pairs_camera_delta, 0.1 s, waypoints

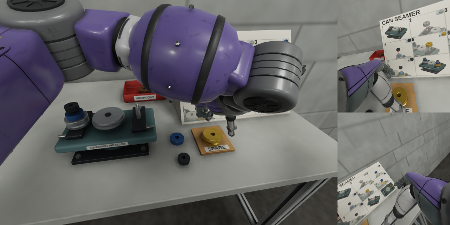R 394 -17 219, -64 14 76, 66 -41 63, 96, tips 15 -12 123, 21 106 124, 4 106 125, -13 107 122. L 126 20 405, 24 64 73, 55 53 -65, 85, tips 15 4 125, 24 -96 126, 6 -97 126, -10 -40 66. Base. Camera 342, 0 -81 -59

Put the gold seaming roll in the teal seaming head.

R: position x=+0 y=+0 z=+0 rotation rx=+0.0 ry=+0.0 rz=+0.0 | L: position x=+0 y=+12 z=+11 rotation rx=+0.1 ry=+0.6 rz=+0.0 grip=+1 thumb thumb_x=+0 thumb_y=+0 thumb_z=+0 index index_x=+0 index_y=+0 index_z=+0 middle middle_x=+0 middle_y=+0 middle_z=+0 ring ring_x=+0 ring_y=+0 ring_z=-1 | base forward=+0 left=+1 turn_left=-0.1
